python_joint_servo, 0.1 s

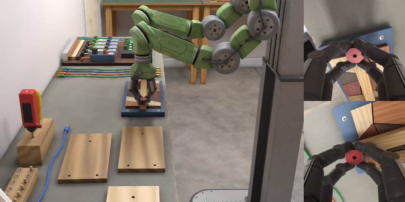R joints -3 -20 55 71 130 136 59, 453 -178 68, 0 1 -100, 29 96 0, 0, tips 19 -9 146, 18 7 145, -18 10 146, -18 -6 145. L joints -10 -12 42 81 56 -142 -131, 451 129 68, 0 0 -100, 95 -30 0, 2, tips 22 5 145, 18 -13 148, -18 -4 144, -18 13 147. Torso joints 806. Base. Camera 424 1557 679, 0 -92 -40, -100 0 0
right.servo_j([-0.050, -0.343, 0.959, 1.244, 2.260, 2.367, 1.025])
right.gripper.move(0.000)
right.move_thumb(0.019, -0.009, 0.146)
right.move_index(0.018, 0.007, 0.145)
right.move_middle(-0.018, 0.010, 0.146)
right.move_ring(-0.018, -0.006, 0.145)
left.servo_j([-0.182, -0.217, 0.728, 1.410, 0.974, -2.485, -2.288])
left.gripper.move(0.002)
left.move_thumb(0.022, 0.005, 0.145)
left.move_index(0.018, -0.013, 0.148)
left.move_middle(-0.018, -0.004, 0.144)
left.move_ring(-0.018, 0.013, 0.147)
torso.move(0.806)
base.move(0.000, 0.000, 0.000)

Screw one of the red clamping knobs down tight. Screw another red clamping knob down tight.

right.servo_j([-0.049, -0.340, 0.959, 1.244, 2.258, 2.369, 1.038])
right.gripper.move(0.001)
right.move_thumb(0.019, -0.010, 0.146)
right.move_index(0.018, 0.008, 0.145)
right.move_middle(-0.018, 0.011, 0.146)
right.move_ring(-0.018, -0.007, 0.145)
left.servo_j([-0.180, -0.214, 0.728, 1.410, 0.974, -2.487, -2.294])
left.gripper.move(0.027)
left.move_thumb(0.019, 0.023, 0.147)
left.move_index(0.018, -0.024, 0.147)
left.move_middle(-0.018, -0.023, 0.146)
left.move_ring(-0.018, 0.024, 0.147)
